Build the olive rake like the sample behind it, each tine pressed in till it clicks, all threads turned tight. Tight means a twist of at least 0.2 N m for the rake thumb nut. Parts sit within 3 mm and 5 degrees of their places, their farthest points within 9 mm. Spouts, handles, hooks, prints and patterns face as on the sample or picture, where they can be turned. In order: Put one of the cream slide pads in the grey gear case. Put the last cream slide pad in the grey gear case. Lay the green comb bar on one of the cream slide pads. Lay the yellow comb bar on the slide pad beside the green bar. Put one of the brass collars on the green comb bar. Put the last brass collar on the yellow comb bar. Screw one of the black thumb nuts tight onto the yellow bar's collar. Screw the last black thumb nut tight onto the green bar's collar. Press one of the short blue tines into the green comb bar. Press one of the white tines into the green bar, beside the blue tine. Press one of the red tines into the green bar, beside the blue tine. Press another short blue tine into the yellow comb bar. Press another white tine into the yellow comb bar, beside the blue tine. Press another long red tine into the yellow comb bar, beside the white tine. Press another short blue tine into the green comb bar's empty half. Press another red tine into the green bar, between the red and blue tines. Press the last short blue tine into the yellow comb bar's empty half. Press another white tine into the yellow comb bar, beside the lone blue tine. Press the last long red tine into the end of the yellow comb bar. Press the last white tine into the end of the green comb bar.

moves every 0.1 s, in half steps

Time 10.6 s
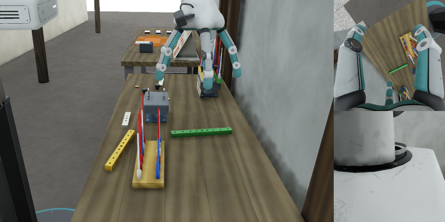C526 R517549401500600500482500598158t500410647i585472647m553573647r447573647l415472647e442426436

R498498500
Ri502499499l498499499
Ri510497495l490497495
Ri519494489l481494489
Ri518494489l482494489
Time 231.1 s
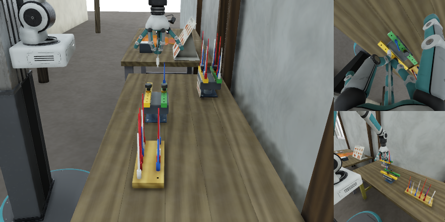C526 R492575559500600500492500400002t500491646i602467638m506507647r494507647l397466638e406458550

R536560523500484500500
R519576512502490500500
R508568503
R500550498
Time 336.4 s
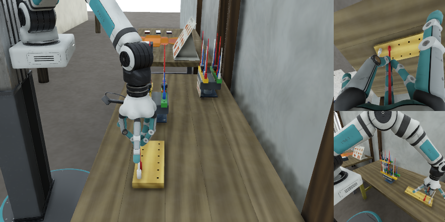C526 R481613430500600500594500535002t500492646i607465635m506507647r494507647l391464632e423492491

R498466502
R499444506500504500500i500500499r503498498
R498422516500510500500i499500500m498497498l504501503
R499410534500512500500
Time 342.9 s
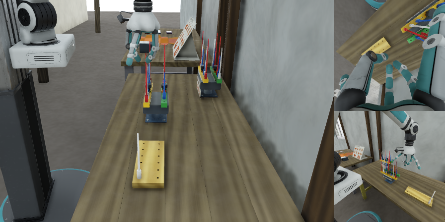C526 R481565481500600501600500504018t500483647i613463629m510514647r490514647l387464629e401457528

R497542406498478500500
R497542406498478500500
R497542408498478500500
R499542408498478498500
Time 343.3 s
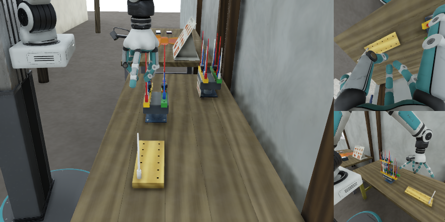C526 R481574463499600501598501519018t500483647i613463629m510514647r490514647l387464629e409464517

R499542408498478498500
R497540406500478500500
R497540408500478500500
R497542408498478498500
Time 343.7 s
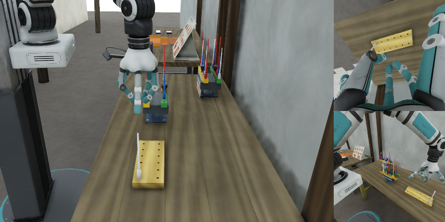C526 R481584439499600501593500537018t500483647i613463629m510514647r490514647l387464629e415475504

R497542408498478498500
R498540414498478500500
R498542434498484500500
R498548456498490498500
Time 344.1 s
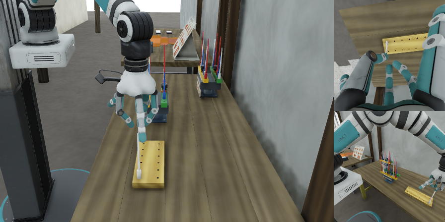C526 R481595422499600501587500550018t500483647i613463629m510514647r490514647l387464629e419488492

R498564480
R497582494
R498590500
R498588502
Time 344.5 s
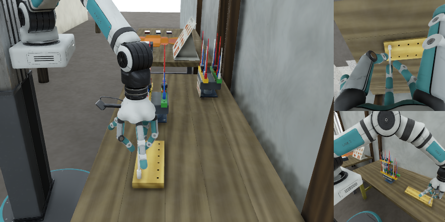C526 R481610420500600500586500551018t500483647i613463629m510514647r490514647l387464629e422498487

R498570502
R498548502
R498522502
hold
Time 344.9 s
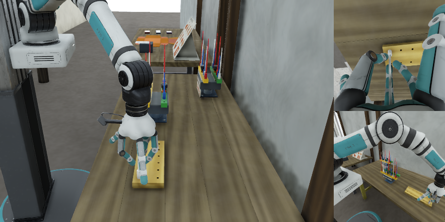C526 R481622420500600500586500551018t500483647i613463629m510514647r490514647l387464629e424504485

hold
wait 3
R496498502
R496496504
hold
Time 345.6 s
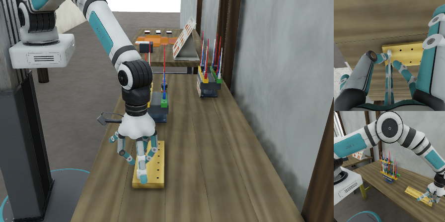C526 R481622421500600500586500551018t500483647i613463629m510514647r490514647l387464629e424503485

hold
hold
R498504500t500504500m498497500r502497500
R498510500t500506500m497496500r503496500
Rt500506500m497495500r503496500
